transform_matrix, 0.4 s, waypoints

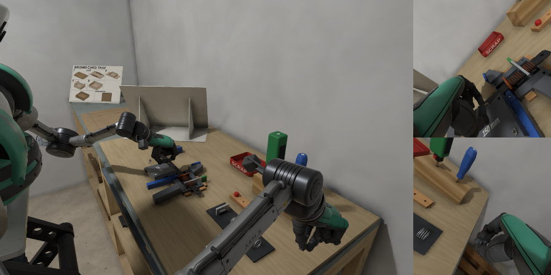R 546 -439 123, 0 0 -100, 100 0 0, 0, tips 15 41 124, 23 50 125, 6 50 125, -10 41 61, -21 40 54. L 488 104 64, 15 12 -98, -99 7 -14, 0, tips 18 -39 106, 19 -52 108, 7 -44 65, -10 -42 58, -21 -41 53. Base. Camera 188 -630 508, 50 77 -40, 84 -54 0
right matrix: -0.002 1.000 -0.003 0.546 1.000 0.002 0.005 -0.439 0.005 -0.003 -1.000 0.123; gripper: 0.000; thumb: 0.015 0.041 0.124; index: 0.023 0.050 0.125; middle: 0.006 0.050 0.125; ring: -0.010 0.041 0.061; little: -0.021 0.040 0.054
left matrix: -0.048 -0.987 0.151 0.488 -0.990 0.067 0.123 0.104 -0.132 -0.144 -0.981 0.064; gripper: 0.000; thumb: 0.018 -0.039 0.106; index: 0.019 -0.052 0.108; middle: 0.007 -0.044 0.065; ring: -0.010 -0.042 0.058; little: -0.021 -0.041 0.053
base: 0.000 0.000 0.000

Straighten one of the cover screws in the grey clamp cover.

right matrix: -0.003 1.000 -0.003 0.546 1.000 0.003 0.005 -0.439 0.005 -0.003 -1.000 0.123; thumb: 0.015 0.044 0.124; index: 0.023 0.048 0.125; middle: 0.006 0.049 0.124
left matrix: -0.144 -0.958 0.248 0.490 -0.904 0.229 0.360 0.103 -0.402 -0.173 -0.899 0.069; thumb: 0.018 -0.041 0.105; index: 0.020 -0.049 0.106; ring: -0.011 -0.042 0.058; little: -0.021 -0.040 0.052
